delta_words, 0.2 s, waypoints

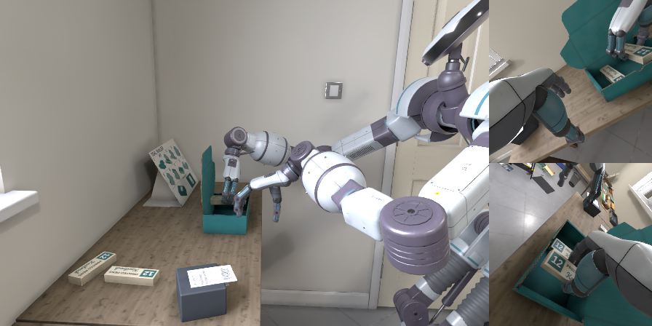R -59 465 1317, -17 98 10, -6 9 -99, 42, tips 22 26 153, 30 89 155, 6 88 154. L 49 427 1047, -17 99 2, 98 17 -7, 101, tips 21 3 154, 30 -118 155, 6 -118 155. Base. Camera 1333, 0 24 97, 100 -1 0

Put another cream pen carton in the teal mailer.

R down 24 tipleft 2 close 15t501509498i500495499m500497499 L left 1 open 1t500500500i500500500m500500500 B500500500
